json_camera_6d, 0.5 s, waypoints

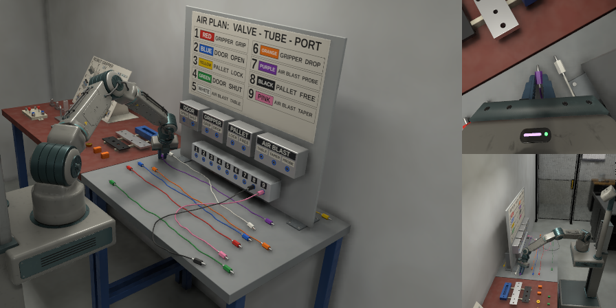R -308 8 1983, -22 59 78, 95 -6 32, 14. Base. Camera 1686, 8 -91 -40
{"arm": {"position": [-0.308, 0.008, 1.983], "rotation": [-0.231, -0.806, 0.546, 0.947, -0.057, 0.317], "gripper": 0.014}, "base": [0.000, 0.000, 0.000]}

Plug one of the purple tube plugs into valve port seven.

{"arm": {"position": [-0.309, -0.001, 1.969], "rotation": [-0.222, -0.805, 0.551, 0.950, -0.051, 0.309], "gripper": 0.000}, "base": [0.000, 0.000, 0.000]}
